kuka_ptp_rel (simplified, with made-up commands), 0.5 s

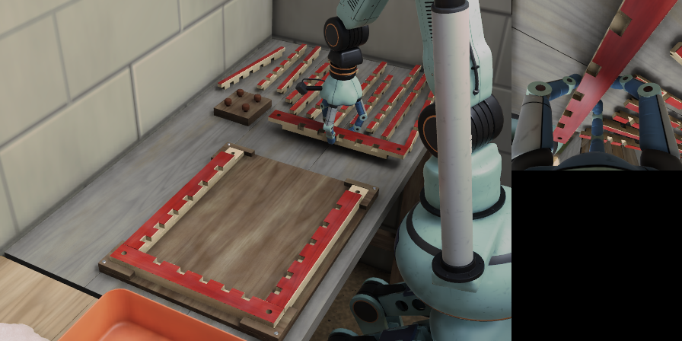R joints 24 1 139 9 30 59, 256 -120 38, 1 0 -100, 0 -100 0, 44, tips 0 -33 147, 24 15 145, -24 16 146. Torso joints 166. Base. Camera -245 1161 889, 40 -71 -58, -87 -49 0

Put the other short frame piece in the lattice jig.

PTP_REL {A1 -11.78, A2 -7.90, A3 -2.06, A4 -3.80, A5 9.74, A6 15.39}
GRIP(27.4)
SET_index({index_x -4.1, index_y 2.6, index_z -1.0})
SET_middle({middle_x 4.6, middle_y 3.2, middle_z -1.8})
